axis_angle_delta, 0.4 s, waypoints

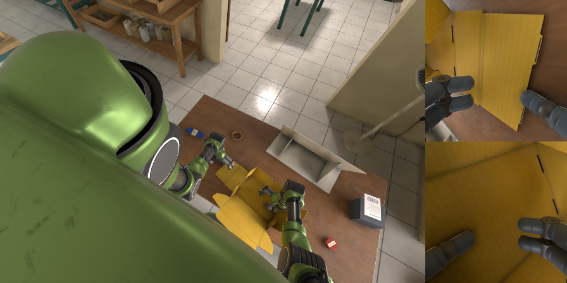R 412 -14 799, -12 53 -84, 35 82 46, 45, tips 0 -31 128, 12 31 131, -12 31 131. L 414 250 804, 1 -66 -75, 0 75 -66, 49, tips 0 35 129, 12 -31 131, -12 -32 130. Base. Camera 74 48 1811, 35 34 -87, 70 -72 0

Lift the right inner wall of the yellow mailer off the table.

right position: -0.1 0.3 -1.1; rotation: 0.99 -0.09 0.08 1.8; gripper: 6.2; thumb: 0.0 -1.9 0.7; index: 0.0 0.0 0.0; middle: 0.0 0.0 0.0
left position: 0.0 -1.9 4.2; rotation: -1.00 0.05 -0.01 4.4; gripper: 4.0; thumb: 0.0 -0.2 0.3; index: 0.0 0.0 0.0; middle: 0.0 0.0 0.0
base: 0.0 0.0 0.0
